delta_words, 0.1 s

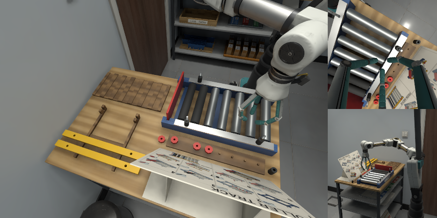R 269 532 316, 0 100 1, -36 1 -93, 30, tips 0 -21 199, 19 11 199, -18 10 199. Base. Camera 683, -6 82 57, 100 7 0

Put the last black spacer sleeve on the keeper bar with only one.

R right 33 near 64 tipnear 1 cw 1 close 1t500500500i501500500m500501500 B500500500
